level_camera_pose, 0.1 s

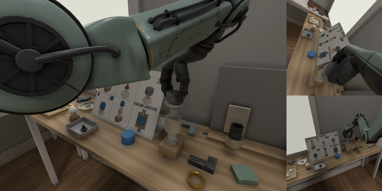R 97 182 441, 0 100 -1, -41 0 91, 43, tips 19 25 149, 31 86 150, 8 87 150, -13 49 74. Base. Camera 416, -1 38 92, 100 4 0
R524545360500600499459500591043t500500500i500500500m500500500r500500500 B500500500

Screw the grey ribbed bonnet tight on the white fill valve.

R524545360500600500492500600028t503523495i499490498m500488496r500501497
